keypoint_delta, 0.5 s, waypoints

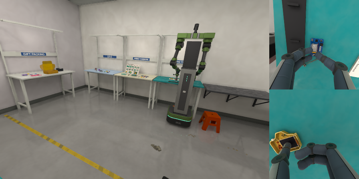R 1306 545 2394, 0 100 0, 95 0 -32, 35, tips 0 -74 147, 12 -22 97, -12 -22 97. L 961 525 2458, 0 100 0, 27 0 96, 6, tips 0 11 143, 12 -12 145, -12 -12 145. Base. Camera 1369, 2 31 95, 100 -5 0

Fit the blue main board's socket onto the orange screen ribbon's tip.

R540489496504499497495499501t500500500i500500500m500500500 L496524501502501505499501496t500503503i500499502m500499502
